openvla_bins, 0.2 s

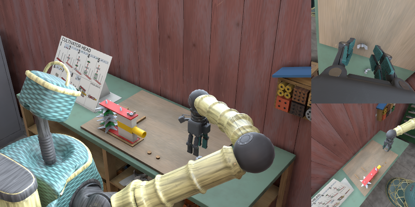R 175 182 1759, 2 84 54, 63 -43 65, 53. Camera 1194, -3 -84 -54

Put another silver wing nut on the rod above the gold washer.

143 142 128 127 98 109 124
